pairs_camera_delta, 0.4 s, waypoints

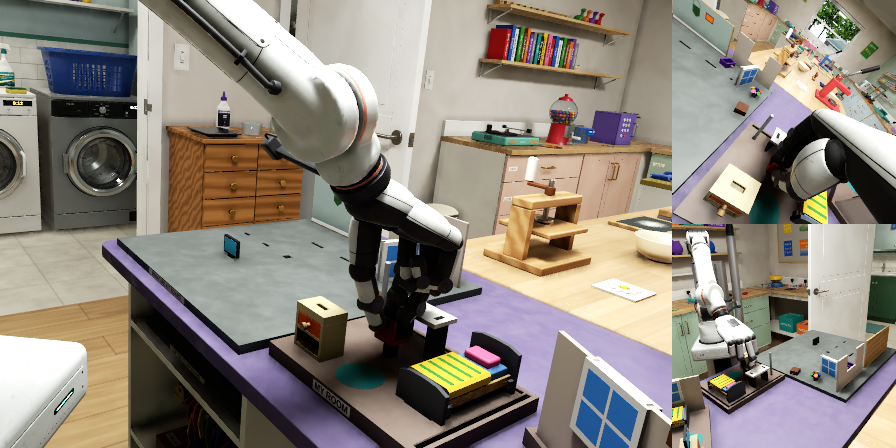R 65 112 733, -6 95 30, 78 -14 61, 13, tips 21 49 176, 33 84 178, 9 84 177, -14 57 87, -31 56 81. Base. Camera 378, 10 -96 -26

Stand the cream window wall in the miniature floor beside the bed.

position x=+16 y=-64 z=+11 grip=+8 thumb thumb_x=+0 thumb_y=-4 thumb_z=+1 index index_x=+0 index_y=+4 index_z=+0 middle middle_x=+0 middle_y=+5 middle_z=+1 ring ring_x=+0 ring_y=-1 ring_z=+5 little little_x=+1 little_y=+0 little_z=+4 | base forward=+0 left=+0 turn_left=+0.0
